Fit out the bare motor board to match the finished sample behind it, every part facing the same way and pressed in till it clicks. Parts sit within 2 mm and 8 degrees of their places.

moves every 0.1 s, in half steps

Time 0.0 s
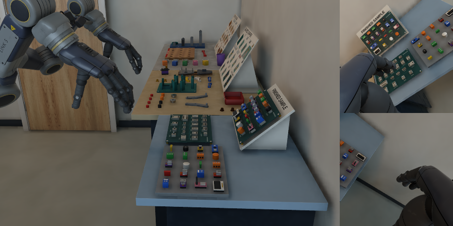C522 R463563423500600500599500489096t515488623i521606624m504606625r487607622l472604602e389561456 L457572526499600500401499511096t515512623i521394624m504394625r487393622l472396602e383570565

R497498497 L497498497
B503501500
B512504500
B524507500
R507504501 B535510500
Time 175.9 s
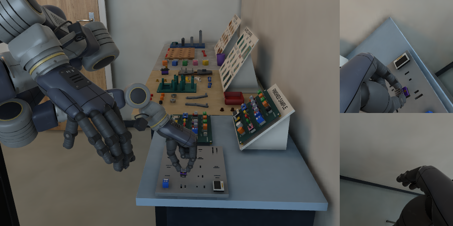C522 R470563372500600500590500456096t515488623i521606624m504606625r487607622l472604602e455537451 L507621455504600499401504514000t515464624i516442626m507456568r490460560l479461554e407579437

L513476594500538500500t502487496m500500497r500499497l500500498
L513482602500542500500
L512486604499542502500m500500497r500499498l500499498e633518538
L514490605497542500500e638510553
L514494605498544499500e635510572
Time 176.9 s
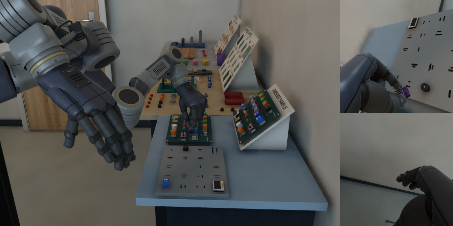C522 R470563372500600500590500456096t515488623i521606624m504606625r487607622l472604602e455537451 L515616508502600497439504579001t515465624i516442626m507455563r490458556l478459551e470580471

L513502602500542500500e584402599
L513502602501542498500e560428613
L512502604501544498500e539448622
L512506604501542498500e521468627
L513510600501540498500e504488632
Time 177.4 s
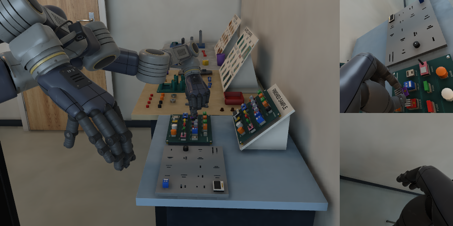C522 R470563373500600500590500456096t515488623i521606624m504606625r487607622l472604602e455537451 L519617541500600495480505598001t515465624i516442626m507455563r490457556l478458551e485561503

L512516588500538500500e489498629
L509518576501532498500
L506520555501524498500
L504522532501516498500
L501514514
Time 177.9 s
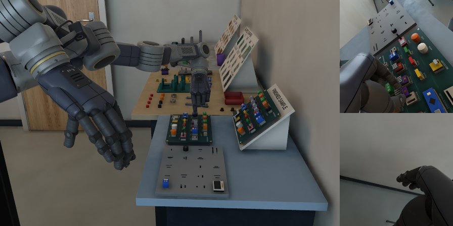C522 R470563373500600500590500456096t515488623i521606624m504606625r487607622l472604602e455537451 L522623560499600495507505600001t515465624i516442626m507455563r490457556l478458551e480562533

hold
L498498496
hold
hold
hold
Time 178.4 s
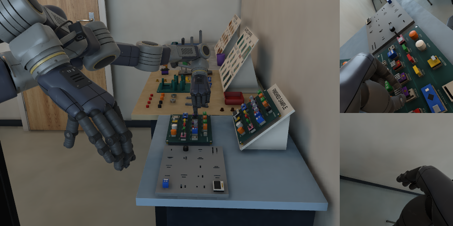C522 R470563373500600500590500456096t515488623i521606624m504606625r487607622l472604602e455537451 L522624560499600495507505600001t515465624i516442626m507455563r490457556l478458551e479562534

hold
L495496496
hold
L497498497500502500500
hold
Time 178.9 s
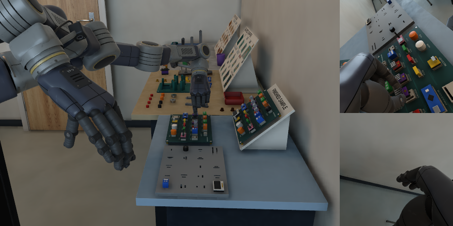C522 R470563373500600500590500456096t515488623i521606624m504606625r487607622l472604602e455537451 L522624560499600495508505600001t515465624i516442626m507455563r490457556l478458551e480562533

L497498497
L497500497499498502500
L497504497496494502500
L496508499496494502500
L496510499
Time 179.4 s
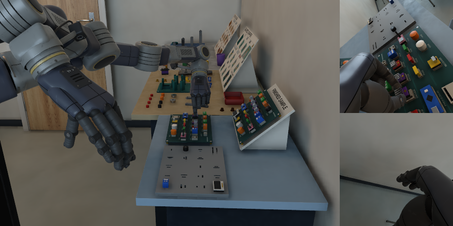C522 R470563373500600500590500456096t515488623i521606624m504606625r487607622l472604602e455537451 L522625560498600493505507600001t515465624i516442626m507455563r490457556l478458551e478562536

L497508497
L497506497
L496504499
hold
hold
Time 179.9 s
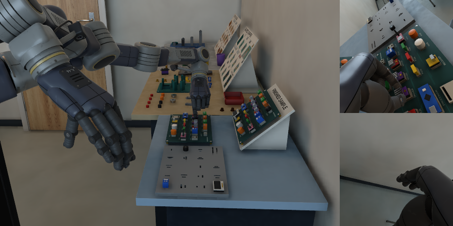C522 R470563373500600500590500456096t515488623i521606624m504606625r487607622l472604602e455537451 L522627560498600493505507600001t515464624i516442626m507455563r490457556l478458551e478563537

L498496499
L497492497
L497492497
hold
hold
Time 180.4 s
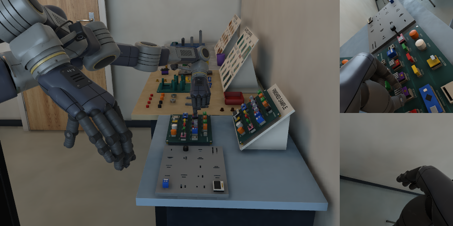C522 R470563373500600500590500456096t515488623i521606624m504606625r487607622l472604602e455537451 L522626560498600493505507600001t515465624i516442626m507455563r490457556l478458551e478563536

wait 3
L497500497
hold
L497504497
L497504497
L497504497
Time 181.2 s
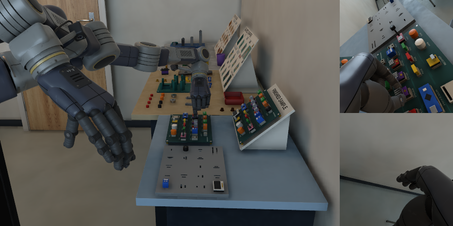C522 R470563373500600500590500456096t515488623i521606624m504606625r487607622l472604602e455537451 L522626560498600493505507600001t515464624i516442626m507455563r490457556l478458551e478563537

L497502497
hold
hold
L497506497t503482494i503517493
L497512497t503481493i503518492
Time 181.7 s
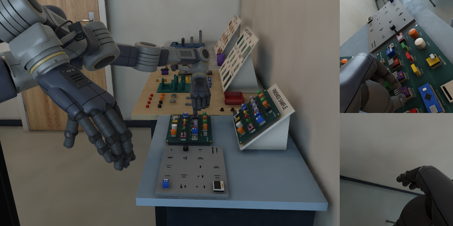C522 R470563373500600500590500456096t515488623i521606624m504606625r487607622l472604602e455537451 L522627560498600493505507600001t515464624i516442626m507455563r490457556l478458551e477563537

L497520497
L495526496
L494524498
hold
hold
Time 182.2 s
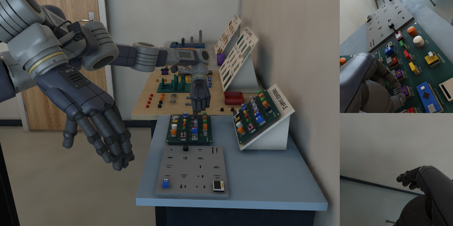C522 R470563372500600500590500456096t515488623i521606624m504606625r487607622l472604602e455537451 L522629560498600493505507600000t515464624i516442625m507455563r490457556l478458551e476564539

L497508497t501486495i502514495
L497498497t501495499i501505499
L497498497t500501500i500499500
L497498497t500502500i500498500
Lt500503500i500497500
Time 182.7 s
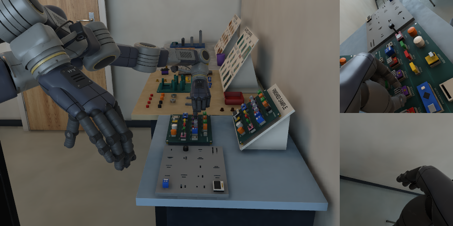C522 R470563373500600500590500456096t515488623i521606624m504606625r487607622l472604602e455537451 L522628560498600493505507600003t515465624i516439625m507455563r490457556l478458551e477564538

Lt500503500
L497494497t500503500
L497486497t500503500m500500502r500501501l500501501
L497476497i499499500r500500503l500500503
L497472497m500501507r500501504l500501504
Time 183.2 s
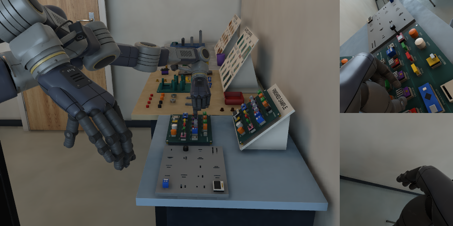C522 R470563373500600500590500456096t515488623i521606624m504606625r487607622l472604602e455537451 L522626560498600493505507600009t515469624i516437626m507455564r490457557l478459552e478563537

L497480497t500501500m500501504r500504505l501502506
Lm500501507r500502506e497510500
Lm499500505r500500504l501500502e492522504
Lm499500505r500499503l500500502e491522508
Lr500500502e491518508
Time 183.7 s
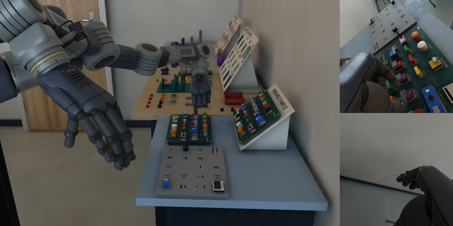C522 R470563373500600500590500456096t515488623i521606624m504606625r487607622l472604602e455537451 L522623560498600493505507600009t515470624i515436626m506457573r490459564l478460558e477566537

Le491518508
Lm500500501l501501501e491516508
Le489514509
Le488514511
L497498497e487512513
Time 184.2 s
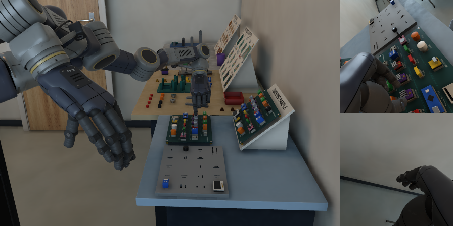C522 R470563373500600500590500456096t515488623i521606624m504606625r487607622l472604602e455537451 L522624560498600493505507600009t515470624i515436626m506457574r490460566l479461560e475570538

Le488510514
Le488510514
Le488510514
Le487508515
Le487504515
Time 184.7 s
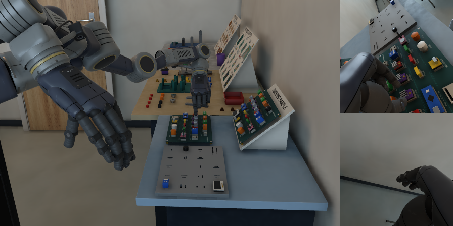C522 R470563373500600500590500456096t515488623i521606624m504606625r487607622l472604602e455537451 L522624560498600493505507600009t515470624i515436626m506457574r490460566l479461560e472574542

Le487502515
Le487502515
L497498497e489502517
Lt500502500i500498500e487500515
L495492488t500504500i500496500e477516515
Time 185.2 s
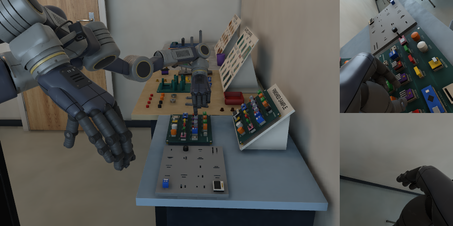C522 R470563373500600500590500456096t515488623i521606624m504606625r487607622l472604602e455537451 L522624560497600493505507600009t515471624i515436626m506457574r490460566l479461560e468575546

L490484471e461534522
L488482458e457534524
L482484441e455540517
L477486415498500499500e455552504
L473488399498502499500e458556491
